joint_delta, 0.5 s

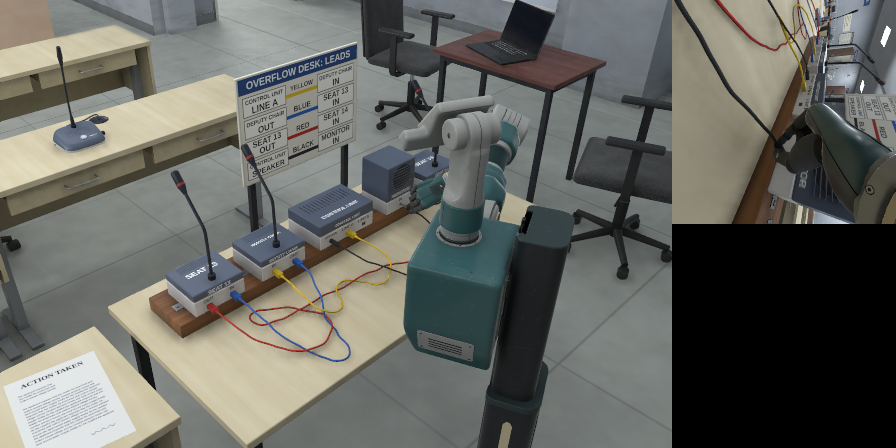R joints 3 103 -73 66 37 61 -6, 313 -672 65, 60 -30 -74, 44 90 0, 2, tips 16 34 124, 16 57 126, 7 45 62, -10 43 56, -22 42 51. Torso joints 649. Base. Camera -131 993 1128, 32 -77 -55, -92 -39 0

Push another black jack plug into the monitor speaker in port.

R497482536467463496536498t500513496i502487495m500500500r500500500l500500500 B500500500
